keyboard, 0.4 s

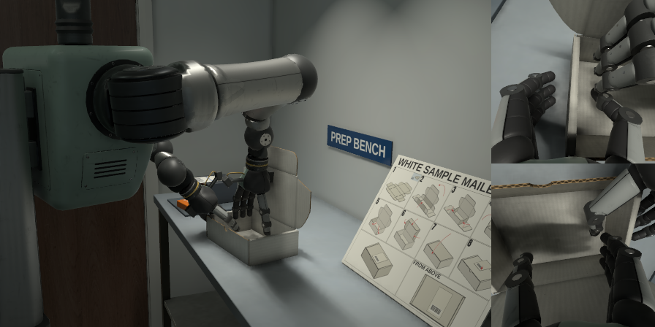R 19 441 1350, -7 99 12, -49 -13 86, 110, tips 0 -76 145, 23 52 152, 0 53 152, -23 53 152. L -50 477 1410, 62 72 32, 51 -5 -86, 56, tips 0 38 145, 23 -36 147, 0 -36 147, -23 -36 146. Base. Camera 1391, 0 21 98, 100 0 0

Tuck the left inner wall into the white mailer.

R> d26 r37 s57 z16 index 0 28 -7 middle 0 27 -7 ring 0 24 -6 L> a13 r38 s5 z3
